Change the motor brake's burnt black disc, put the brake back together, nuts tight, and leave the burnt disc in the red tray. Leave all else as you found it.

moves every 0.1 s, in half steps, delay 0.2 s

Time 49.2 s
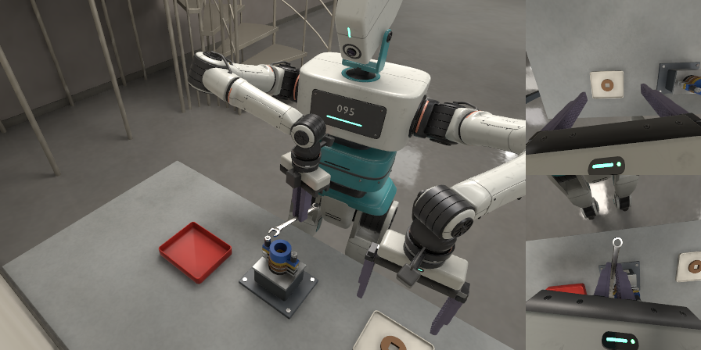C539 R527670408500600500560500420012e468588452 L566658334500600500415500553128e633585369

R493500492
R493500492
R493500492
R492500490
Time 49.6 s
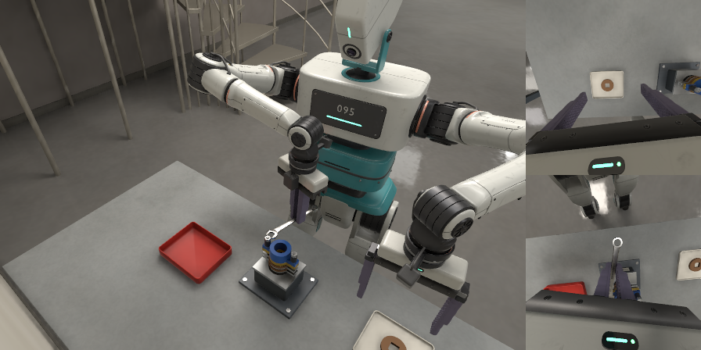C539 R526670406500600500560500420012e468588452 L566658334500600500415500553128e633585369

R492500490
R494500494
hold
hold
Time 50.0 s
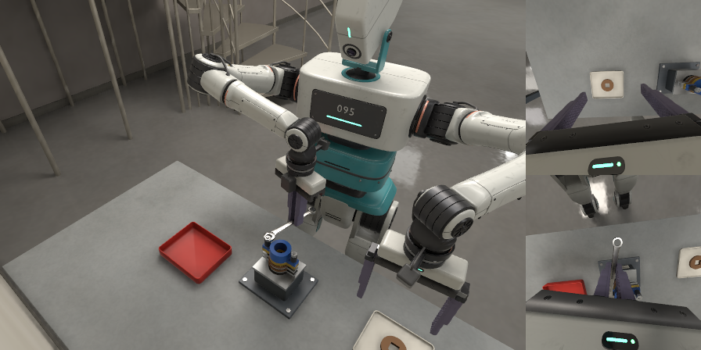C539 R524670404500600500560500420012e467589452 L566658334500600500415500553128e633585369

hold
R494500506500490500500
R487500513500478500500
R486500515500474500500
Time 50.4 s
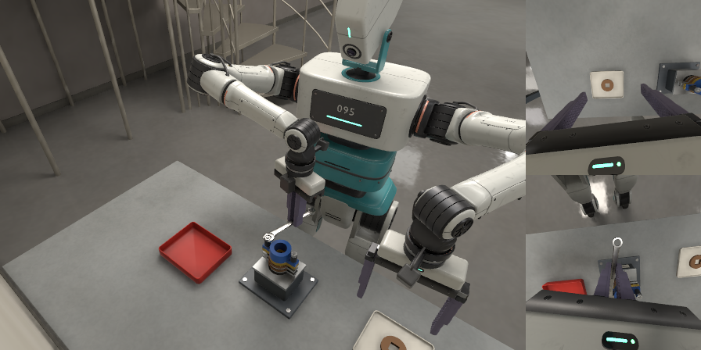C539 R523670404500600500561500421012e467589452 L567658334500600500415500553128e633585369

R482500516501472502500
R482500516501472502500
R480500515501472502500
R480500515501472502500
